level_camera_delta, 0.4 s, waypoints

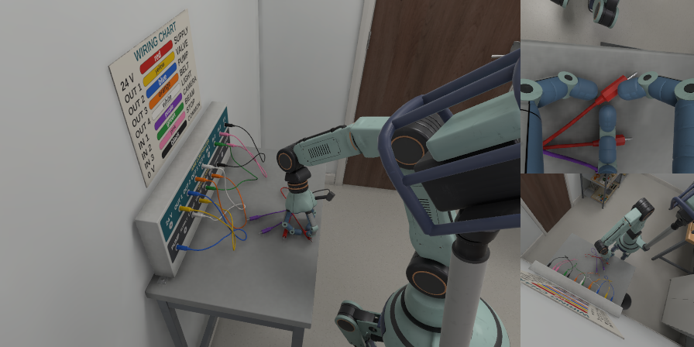R 126 824 693, 17 92 -35, -57 -20 -80, 23, tips 0 -19 133, 17 10 132, -16 10 133. Base. Camera 829, -1 64 77, 100 2 0

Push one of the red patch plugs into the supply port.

R500510500499501500488t500508500i497498500m506496499 B500500500
